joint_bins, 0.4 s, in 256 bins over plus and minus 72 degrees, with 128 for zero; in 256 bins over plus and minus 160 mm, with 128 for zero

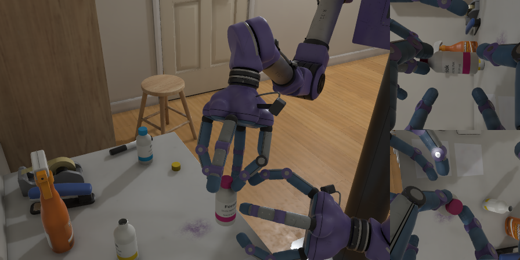R joints 38 -4 88 43 -112 112, 781 -181 169, 54 18 -82, 31 -95 0, 19, tips 0 -20 179, 115 0 177, 0 19 179, -115 0 177. L joints 39 -11 42 108 -74 -34, 764 -131 105, 33 -95 3, -68 -25 -69, 92, tips 0 56 179, 56 0 179, 0 -56 179, -56 0 179. Camera 1252 100 623, -68 -51 -53, -60 80 -1

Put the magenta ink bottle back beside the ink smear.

133 136 115 117 143 137 5 128 130 127 129 128 128 128 125 126 128 128 128 128 128 128 128 128 128 120 128 128 128 128 128 128 128 128 128 128 128 128
